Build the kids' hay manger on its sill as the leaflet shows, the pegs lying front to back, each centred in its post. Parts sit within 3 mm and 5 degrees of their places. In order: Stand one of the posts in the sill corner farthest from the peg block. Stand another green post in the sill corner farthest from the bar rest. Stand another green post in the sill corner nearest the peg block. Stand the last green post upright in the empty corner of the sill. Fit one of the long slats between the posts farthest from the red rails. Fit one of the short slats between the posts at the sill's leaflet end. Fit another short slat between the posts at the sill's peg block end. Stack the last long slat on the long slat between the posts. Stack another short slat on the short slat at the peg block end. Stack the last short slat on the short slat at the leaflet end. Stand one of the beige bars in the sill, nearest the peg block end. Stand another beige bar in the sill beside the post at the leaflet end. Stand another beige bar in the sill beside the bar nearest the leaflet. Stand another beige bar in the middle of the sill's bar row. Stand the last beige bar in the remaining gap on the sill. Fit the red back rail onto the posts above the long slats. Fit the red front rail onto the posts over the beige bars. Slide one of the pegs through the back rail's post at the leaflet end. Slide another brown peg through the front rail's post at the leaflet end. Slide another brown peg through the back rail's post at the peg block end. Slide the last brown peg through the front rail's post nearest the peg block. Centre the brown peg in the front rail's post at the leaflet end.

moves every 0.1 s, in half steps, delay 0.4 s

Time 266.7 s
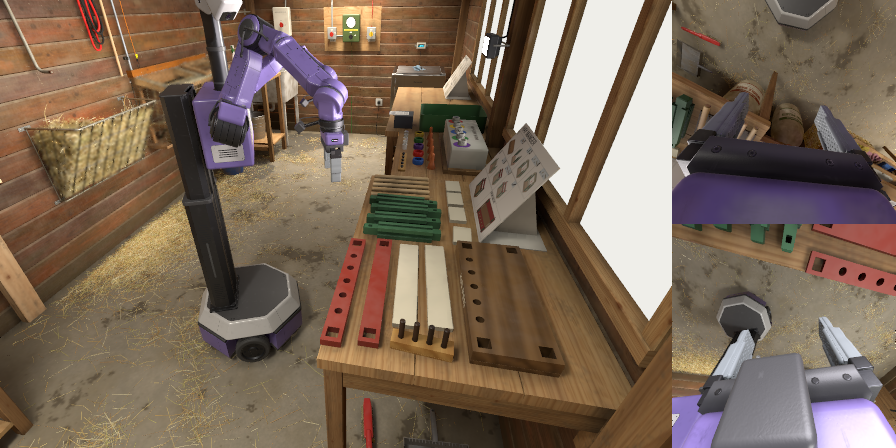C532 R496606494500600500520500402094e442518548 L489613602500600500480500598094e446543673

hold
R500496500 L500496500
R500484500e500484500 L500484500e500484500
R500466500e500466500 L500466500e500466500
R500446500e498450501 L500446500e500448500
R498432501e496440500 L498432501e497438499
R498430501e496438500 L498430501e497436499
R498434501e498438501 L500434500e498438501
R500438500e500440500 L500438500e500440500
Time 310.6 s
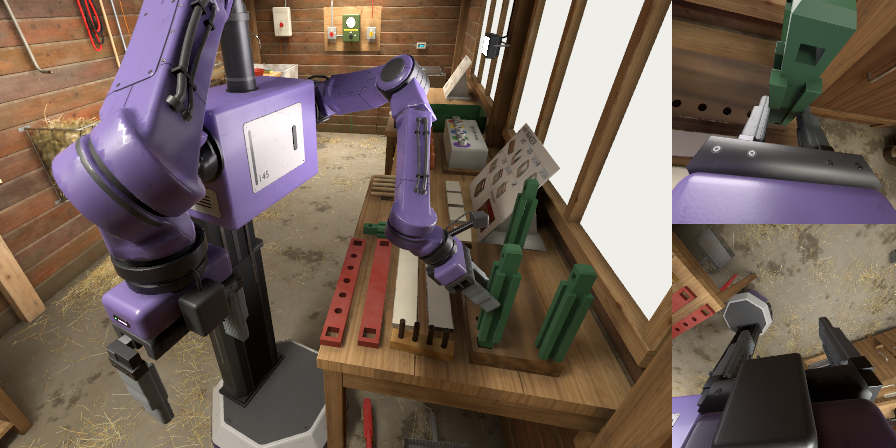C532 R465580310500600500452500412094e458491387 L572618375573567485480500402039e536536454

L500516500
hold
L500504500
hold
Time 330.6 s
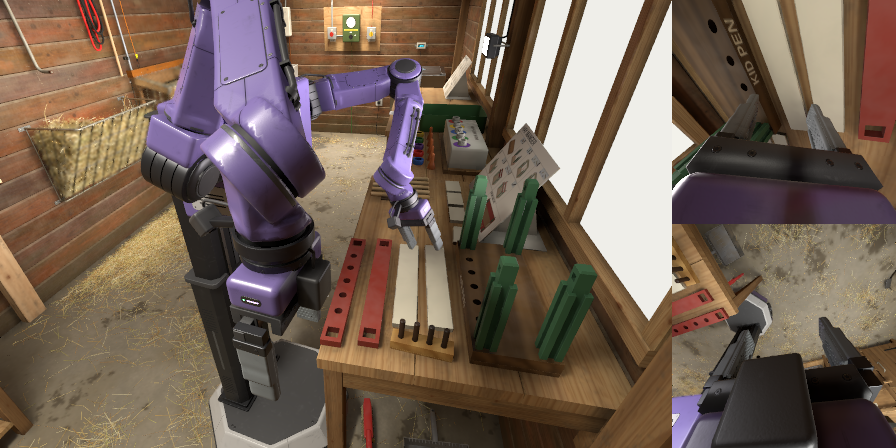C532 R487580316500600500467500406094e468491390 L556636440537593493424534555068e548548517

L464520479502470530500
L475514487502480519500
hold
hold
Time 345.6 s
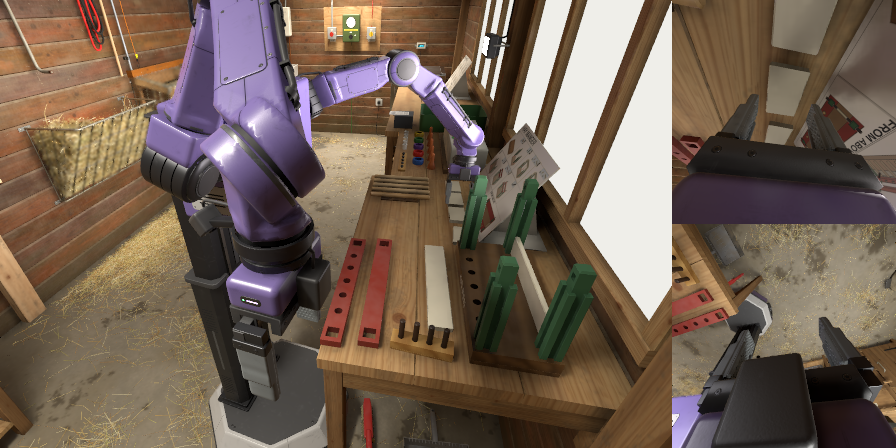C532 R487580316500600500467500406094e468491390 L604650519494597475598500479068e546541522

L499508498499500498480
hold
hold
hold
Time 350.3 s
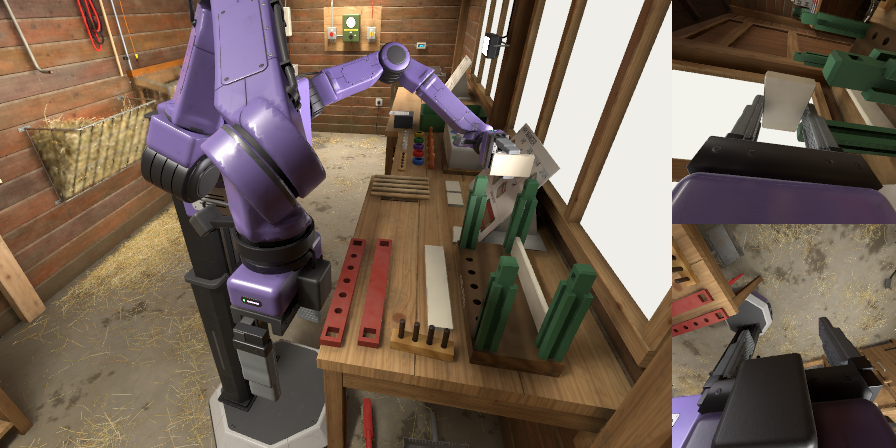C532 R487580316500600500467500406094e468491390 L608586457505501400501600501055e541537535

L499504498
L499512498
L498522501
L498534501
L498544501
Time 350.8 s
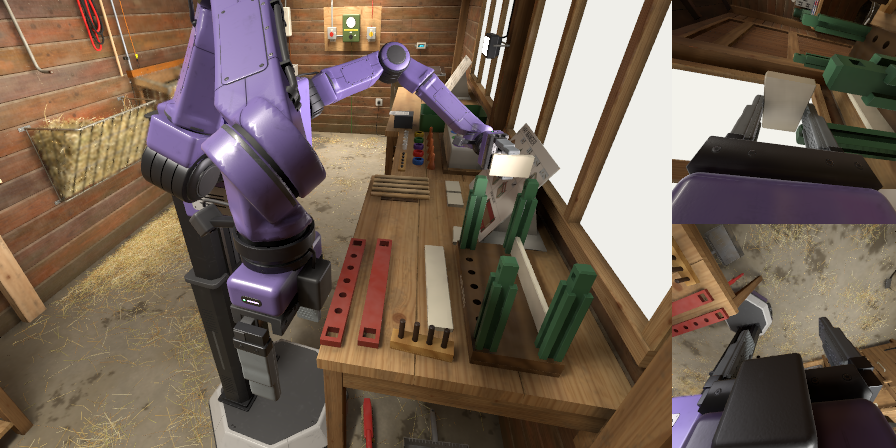C532 R487580316500600500467500406094e468491390 L608586457505500400500600500055e541537535

L500548500e512524484
L500550500
L500546500
L500542500
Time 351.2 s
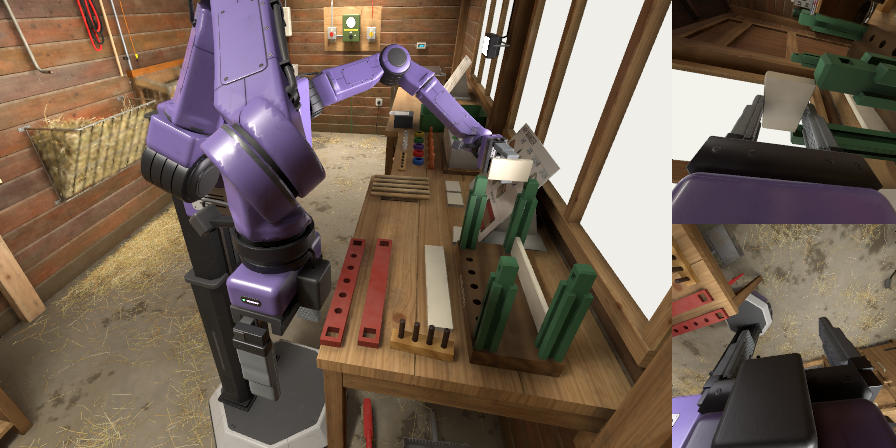C532 R487580316500600500467500406094e468491390 L608590457505500400500600500055e542539535

L500536500
L500532500
L500536500
L500544500
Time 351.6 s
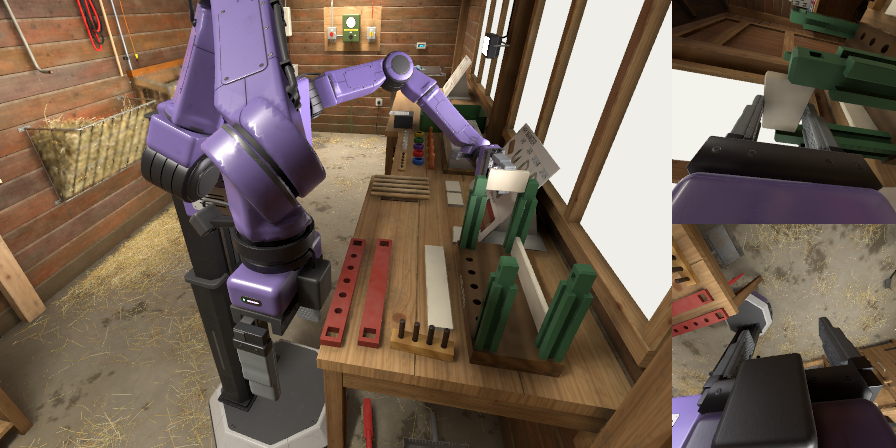C532 R488580316500600500467500406094e468491390 L608597457505500400500600500055e544543532

L500560500
L500574500
L498588501
L498594501
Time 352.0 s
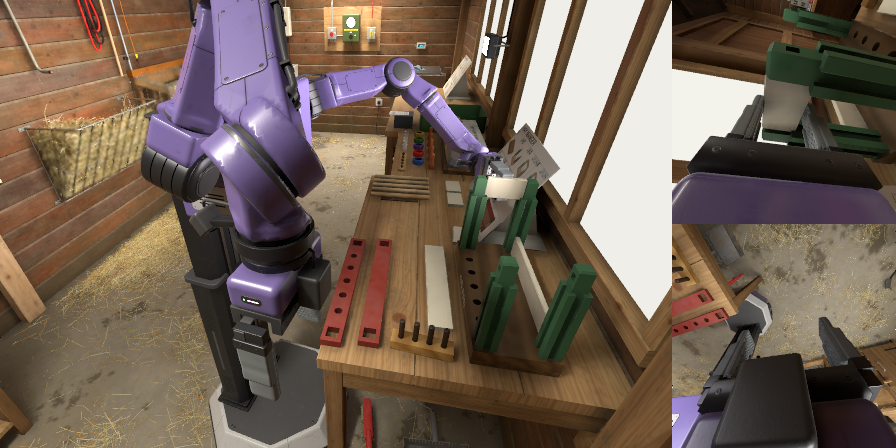C532 R487580316500600500467500406094e468491390 L608602457505500400500600500055e544546531

L497596499
L500596500
L500596500
L500592500
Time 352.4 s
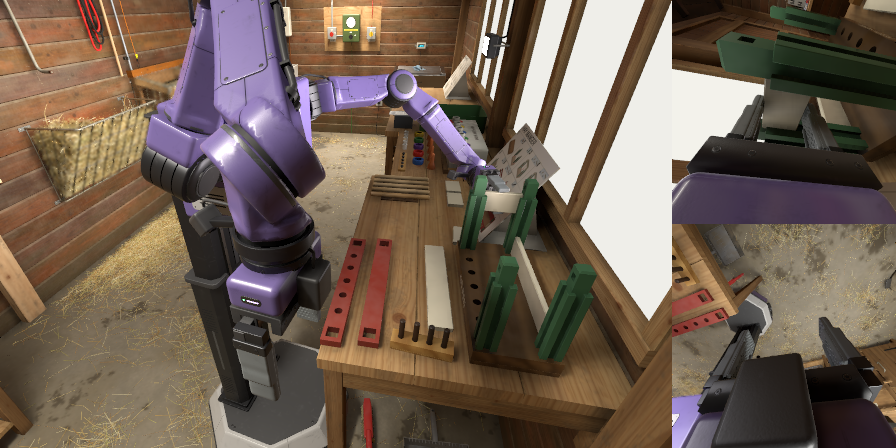C532 R487580316500600500467500406094e468491390 L608613457505500400500600500055e546554529

L498570501
L498546501
hold
hold
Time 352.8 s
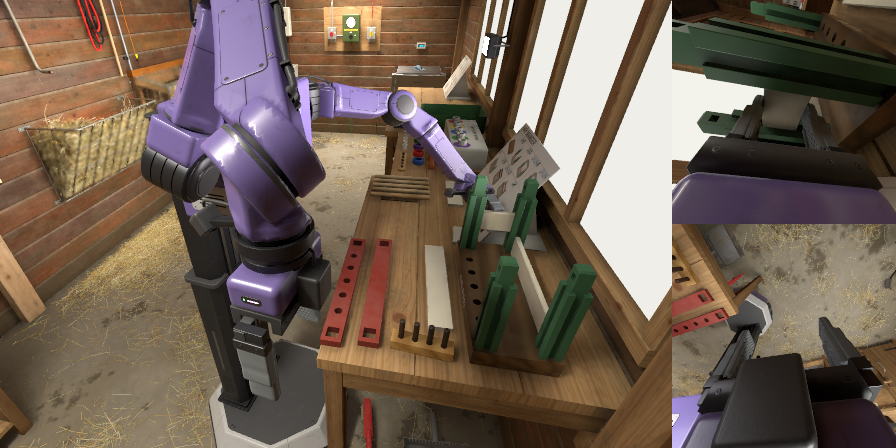C532 R487580316500600500467500406094e468491390 L608628457505500400500600500055e547567524

hold
hold
hold
hold
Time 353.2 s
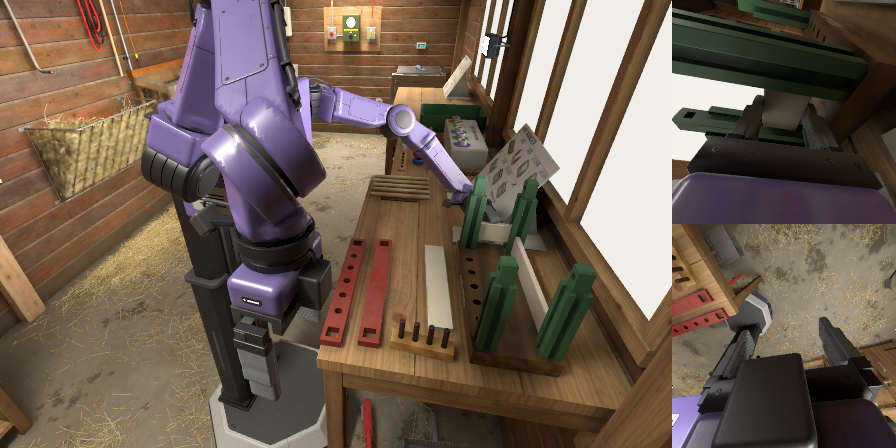C532 R488580316500600500467500406094e468491390 L608635457505500400500600500055e545576520

L499502498504500500510
L500506496509500500506
L499510494515500500500
L501516493521500502500
L500516491521500502500
L500514496519500503500
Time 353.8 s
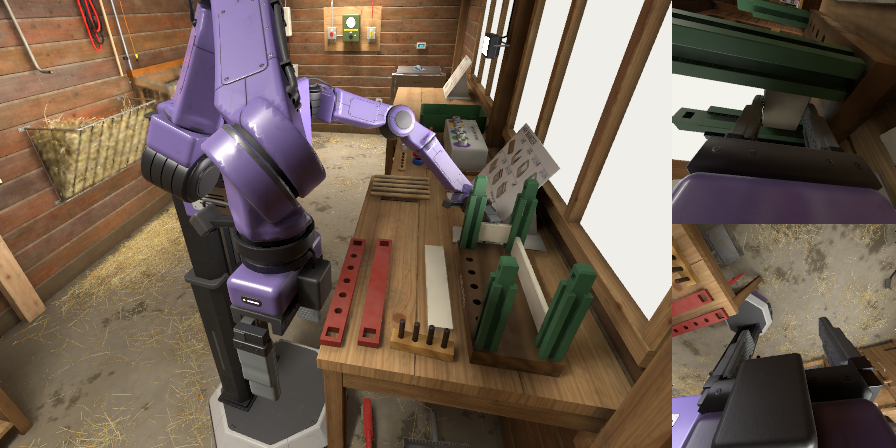C532 R488580316500600500467500406094e468491390 L608635457505501400500600501065e545576520

L499510503513500501500
L498506514
L498502525e501490506
L498498536
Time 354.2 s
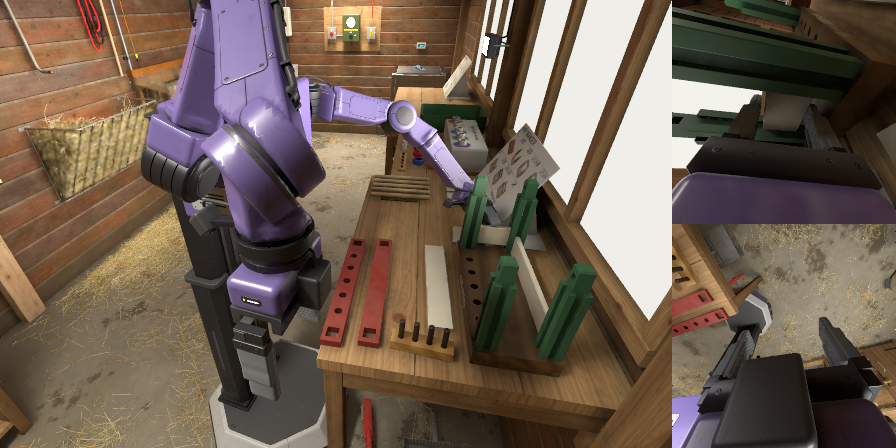C532 R487580316500600500467500406094e468491390 L608637456505510401500600510061e546573520

L497480554
L495466572502500504500
L486470578509498520500
L477490571518496540507
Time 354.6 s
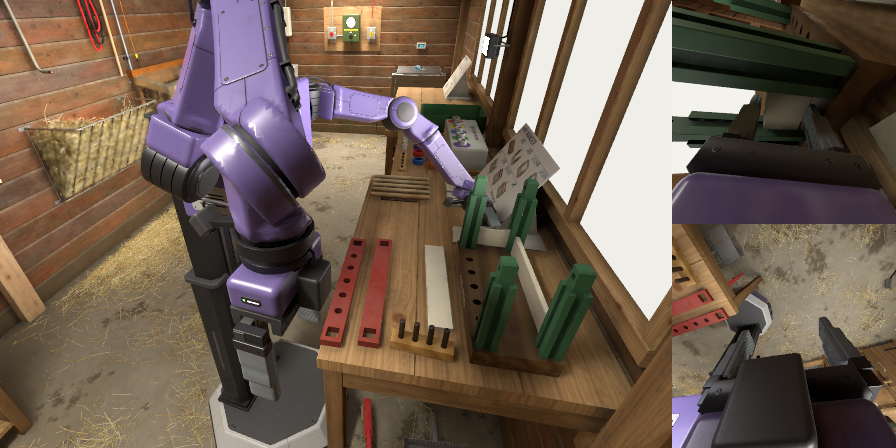C532 R487580316500600500467500406094e468491390 L608638458505515401499599515061e547570521

L474506560528494558500
L478514549535492570500
L484514542539490574500
L488514538542486575500e507450477
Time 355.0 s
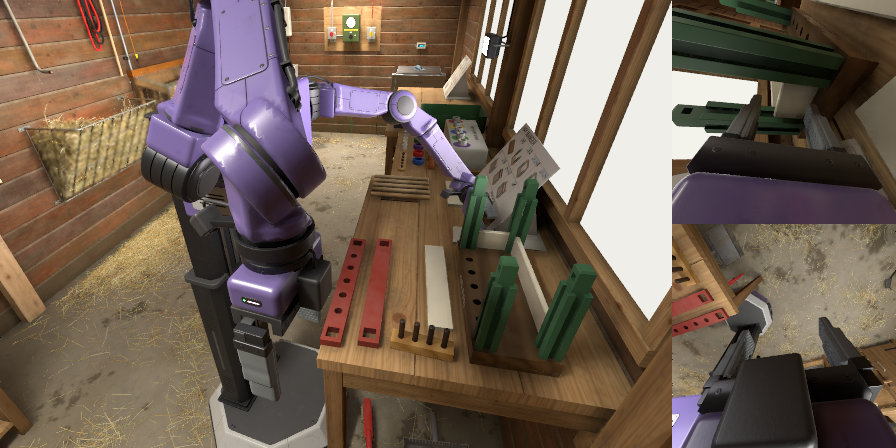C532 R488580316500600500467500406094e468491390 L607635466505517402497599516061e546565526

L492514536543482573500e506450469
L493512534545478572500e507454462
L496512535546474569500e506458458
L496512535549470566500
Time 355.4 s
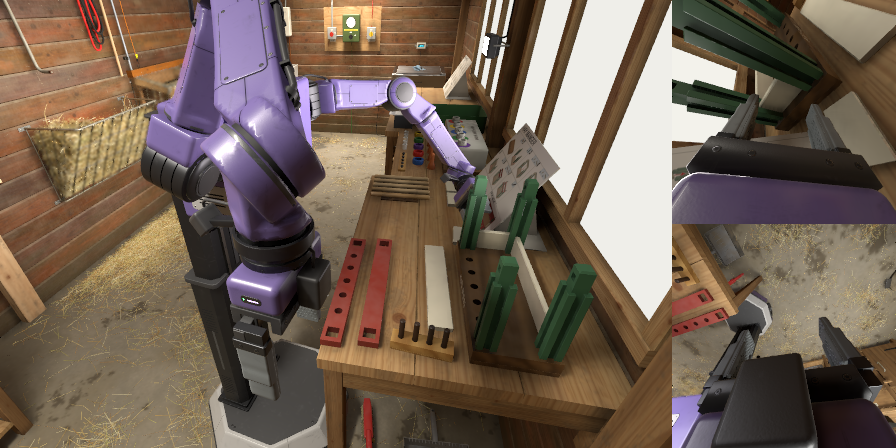C532 R487580316500600500467500406094e468491390 L604636475501533406465589531068e546557529

L496510537550466563500
L495510537550464559500
L494512540548464553500
L493512538542468545500
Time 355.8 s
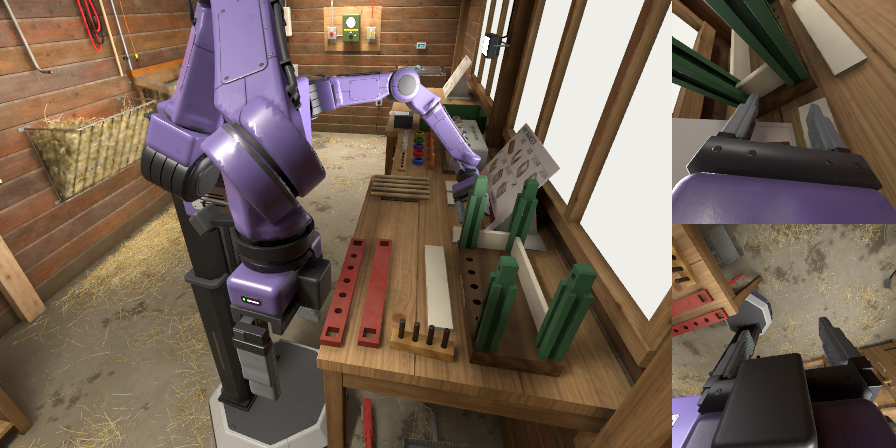C532 R487580316500600500467500406094e468491390 L602638480493553415432560543068e547550524

L492512536533472536500
L492510532527478527500
L494508522518484516500
L495504513510492509500
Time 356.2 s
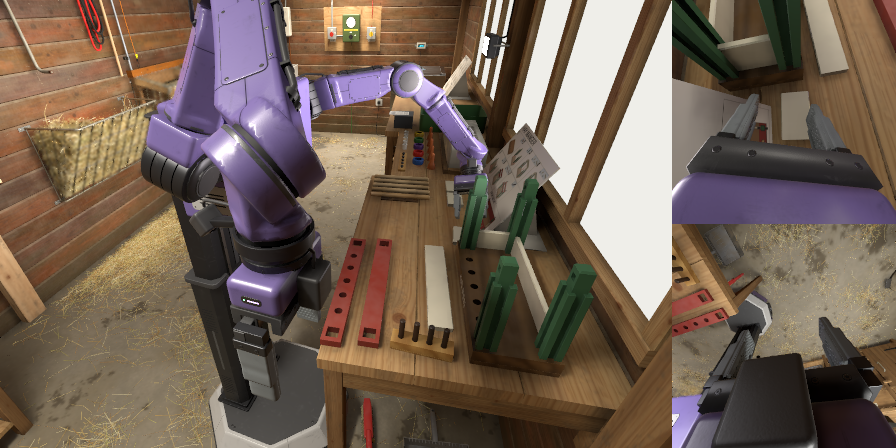C532 R487580316500600500467500406094e468491390 L602640486487570429411523539068e548544517

hold
hold
L500500500
hold
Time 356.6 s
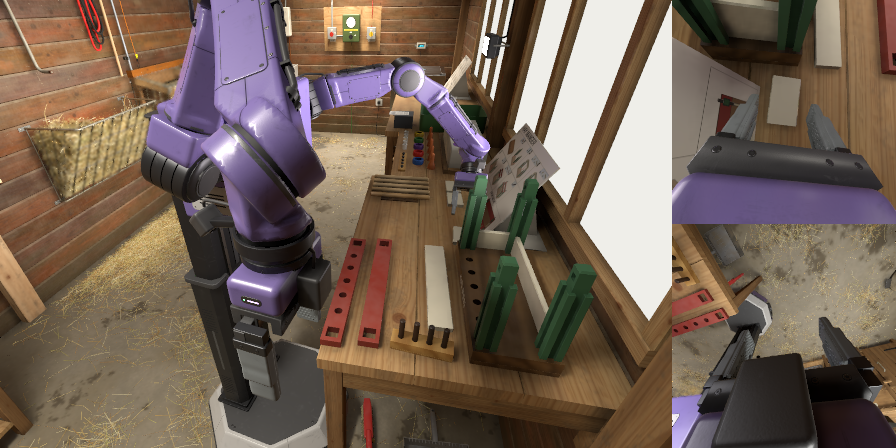C532 R488580316500600500467500406094e468491390 L600642491483578439404502529068e548543514

L499504498
L498520490
L494540481
L493558475
L492566473
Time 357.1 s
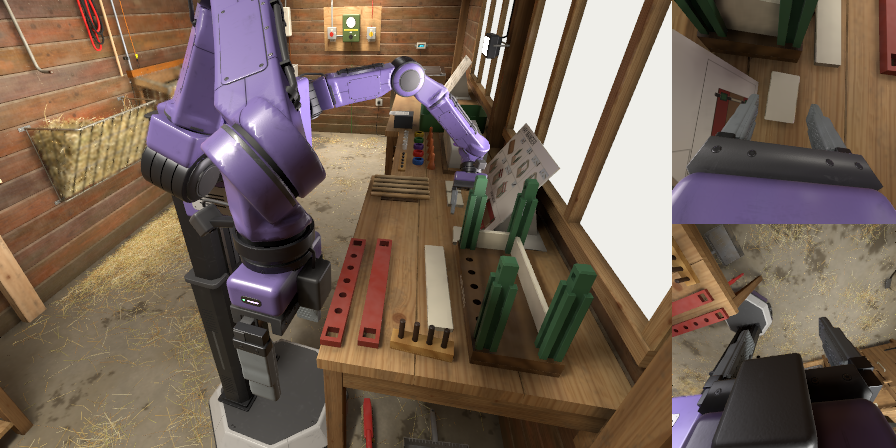C532 R488580316500600500467500406094e468491390 L600642491483579441404500528068e548542513

L494560476
L494548481
L496532486
L496520491
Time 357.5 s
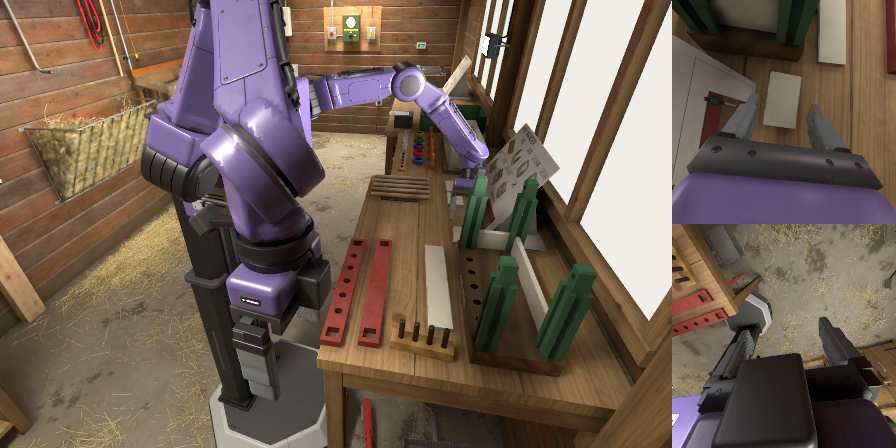C532 R487580316500600500467500406094e468491390 L599648489483579441404500528068e549546512

hold
L499506498500500500480
hold
hold
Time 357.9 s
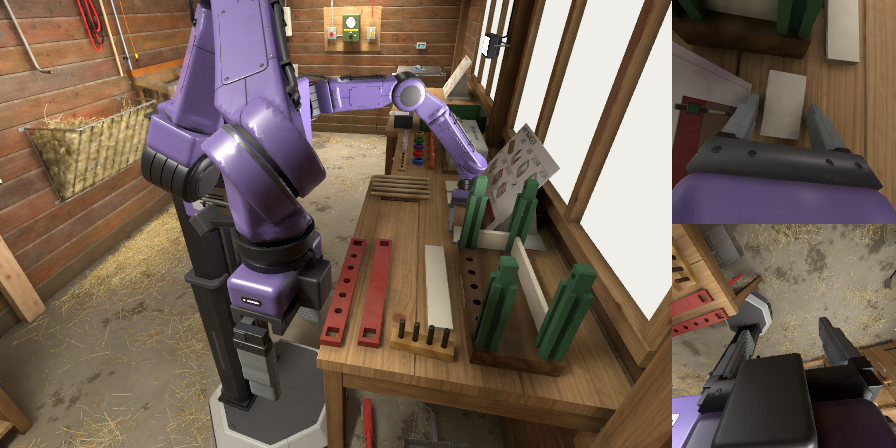C532 R488580316500600500467500406094e468491390 L599655486483579441404500528068e549552511

hold
L500500500
L500492500500500500490
L500482500
L500460500e497462493
